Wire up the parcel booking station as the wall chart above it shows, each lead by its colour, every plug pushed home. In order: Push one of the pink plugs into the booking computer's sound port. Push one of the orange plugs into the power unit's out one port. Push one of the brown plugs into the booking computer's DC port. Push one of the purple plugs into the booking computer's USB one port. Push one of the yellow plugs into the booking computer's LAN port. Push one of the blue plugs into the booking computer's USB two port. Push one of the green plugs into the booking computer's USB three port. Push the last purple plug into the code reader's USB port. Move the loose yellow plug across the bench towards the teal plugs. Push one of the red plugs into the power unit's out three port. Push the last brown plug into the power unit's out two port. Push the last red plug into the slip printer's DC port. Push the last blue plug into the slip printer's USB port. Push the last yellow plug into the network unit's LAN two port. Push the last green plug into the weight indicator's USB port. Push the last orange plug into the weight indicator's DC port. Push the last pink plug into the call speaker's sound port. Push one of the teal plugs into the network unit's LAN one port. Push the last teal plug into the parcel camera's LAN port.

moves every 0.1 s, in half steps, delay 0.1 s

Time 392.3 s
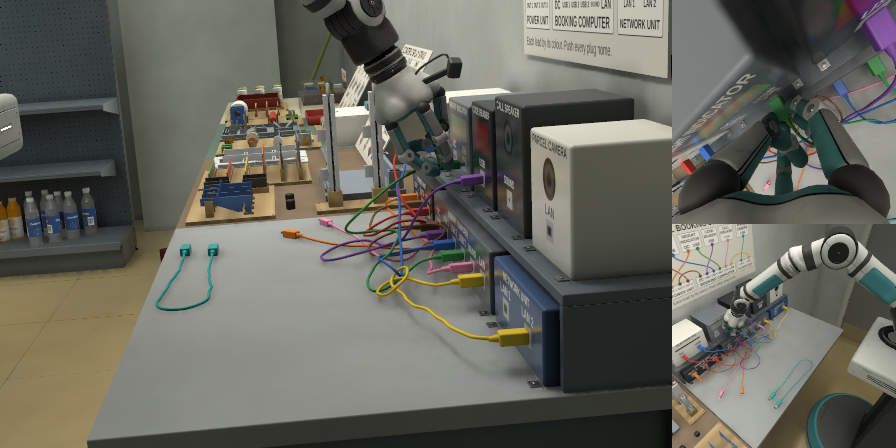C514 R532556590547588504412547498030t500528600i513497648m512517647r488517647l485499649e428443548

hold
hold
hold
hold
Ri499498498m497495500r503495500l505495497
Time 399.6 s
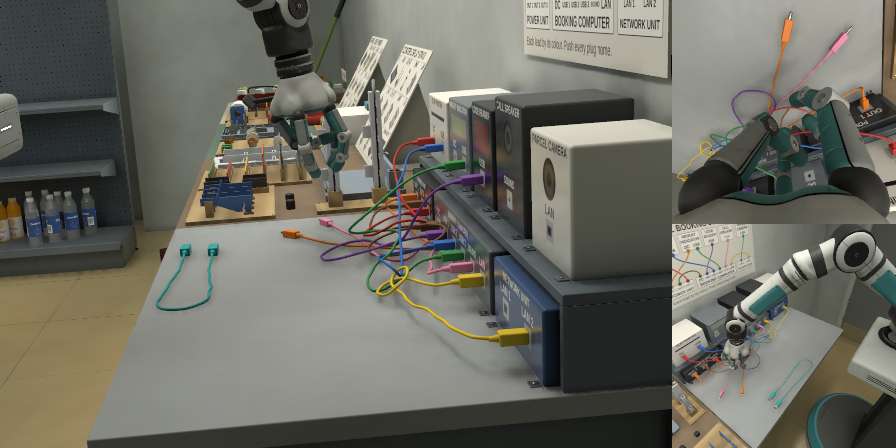C514 R484562619513599502599487500046t500528601i523493647m519526646r481526646l477492647e415439561

R481542510507578514500
R482542508506578513500
R484542508504578512500
R484540508502574512500
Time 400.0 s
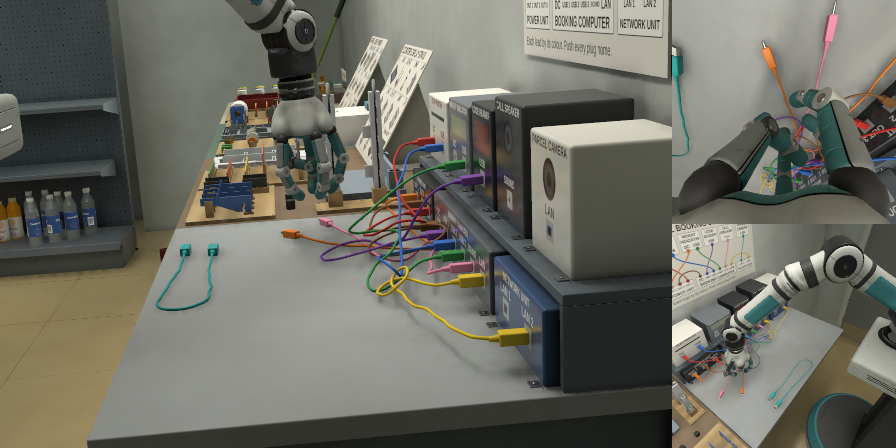C514 R480572621503600501584498445046t500528601i523493647m519526646r481526646l477492647e419447565

R489524506501548509500
hold
hold
hold
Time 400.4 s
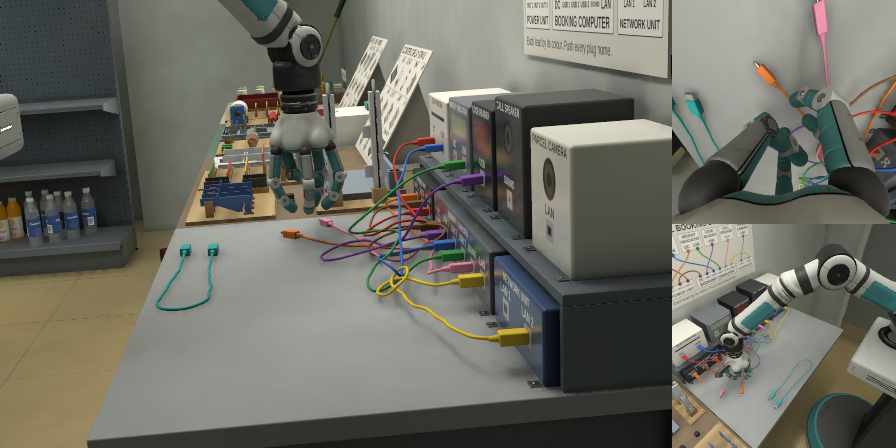C514 R479575622499600500570501429046t500528601i523493647m519526646r481526646l477492647e420450566

hold
Ri498501500m496496501r503495501l502501500
hold
Rm496495501r503495501
Rm496494500r504494500
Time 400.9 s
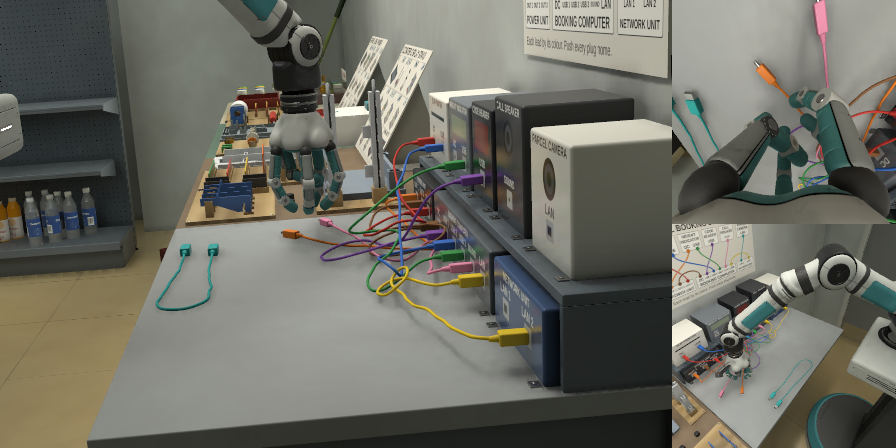C514 R479575622499600500571501429040t500528601i522493647m516523648r484523647l478493647e420450566

Rm496494499r504494499
hold
hold
hold
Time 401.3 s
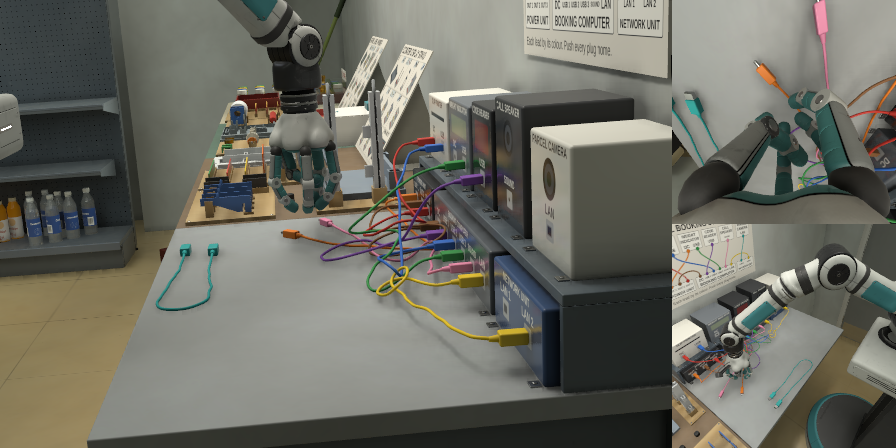C514 R479575622499600500571501429030t500528601i521493647m512517647r488517647l479493647e420450566

hold
R479522515501494498500
R464544531501488498500
R468552526500490500500
R487544512500496500500
